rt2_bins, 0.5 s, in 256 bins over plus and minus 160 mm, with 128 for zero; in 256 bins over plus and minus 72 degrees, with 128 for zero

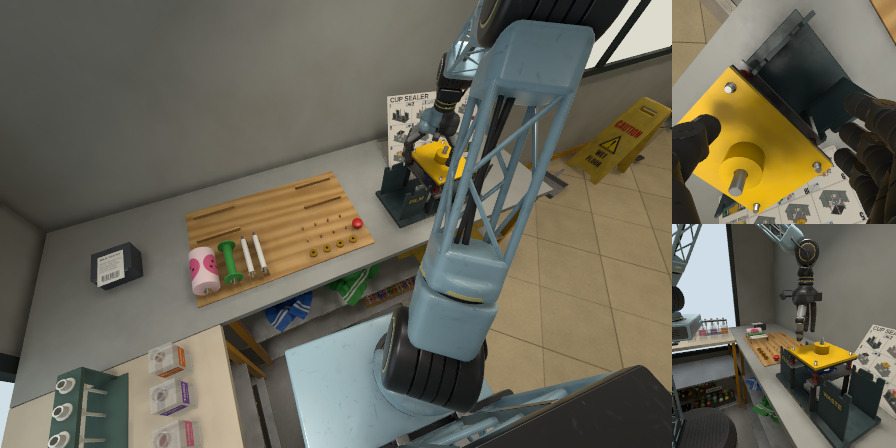R 623 -365 264, 0 0 -100, 66 75 0, 113, tips 0 -72 176, 30 63 178, 0 64 178, -30 64 178. Base. Head -19 53. Camera 10 179 887, 57 -20 -80, -33 -94 0

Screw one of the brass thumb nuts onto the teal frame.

0 111 187 110 129 128 190 127 128 139 128 128 114 128 128 114 128 128 114 128 128 128 128 128 128
